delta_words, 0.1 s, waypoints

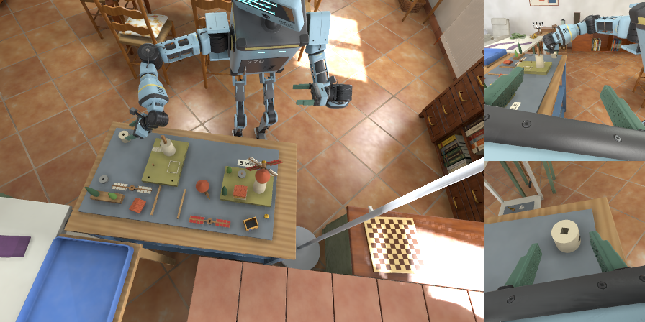R -515 998 656, -82 57 3, 3 -1 100, 69. L 284 801 747, -100 7 1, 2 24 97, 110. Base. Camera 1862, 4 89 45, 100 -4 0

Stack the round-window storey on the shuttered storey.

R left 8 down 11 away 2 cw 2 L right 0 B500500500
